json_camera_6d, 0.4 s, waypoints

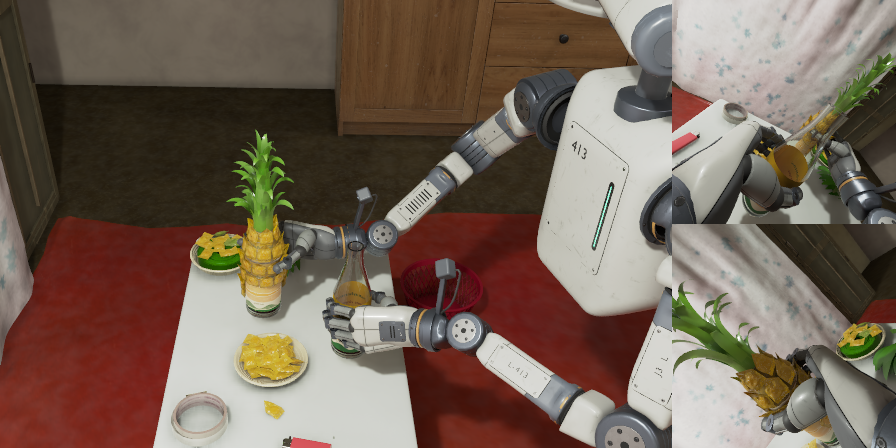R -128 56 1275, -69 44 -57, -72 -42 55, 78, tips 17 3 126, 22 96 125, 3 95 124, -14 93 123, -28 110 98. L 28 128 1207, -37 -22 90, 92 -20 33, 59, tips 15 -10 124, 21 -84 126, 4 -84 125, -13 -84 122, -28 -81 109. Camera 1343, 3 -82 -57
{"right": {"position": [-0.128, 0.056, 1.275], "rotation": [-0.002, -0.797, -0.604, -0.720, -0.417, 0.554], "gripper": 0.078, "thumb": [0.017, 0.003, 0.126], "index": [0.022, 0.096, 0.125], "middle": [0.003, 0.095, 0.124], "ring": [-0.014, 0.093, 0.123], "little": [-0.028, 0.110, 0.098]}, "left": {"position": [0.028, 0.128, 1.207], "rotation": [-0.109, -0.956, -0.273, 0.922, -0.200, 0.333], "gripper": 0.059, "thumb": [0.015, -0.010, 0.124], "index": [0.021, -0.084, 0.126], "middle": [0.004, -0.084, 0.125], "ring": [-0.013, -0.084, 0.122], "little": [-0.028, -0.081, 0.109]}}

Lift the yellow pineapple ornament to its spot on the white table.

{"right": {"position": [-0.050, 0.063, 1.267], "rotation": [0.009, -0.799, -0.601, -0.711, -0.428, 0.558], "gripper": 0.063, "thumb": [0.018, 0.015, 0.126], "index": [0.023, 0.093, 0.125], "middle": [0.004, 0.091, 0.124], "ring": [-0.014, 0.088, 0.123], "little": [-0.028, 0.110, 0.098]}, "left": {"position": [0.028, 0.159, 1.168], "rotation": [-0.112, -0.953, -0.281, 0.909, -0.212, 0.359], "gripper": 0.045, "thumb": [0.016, -0.022, 0.123], "index": [0.021, -0.077, 0.125], "middle": [0.004, -0.080, 0.125], "ring": [-0.012, -0.082, 0.122], "little": [-0.028, -0.081, 0.109]}}
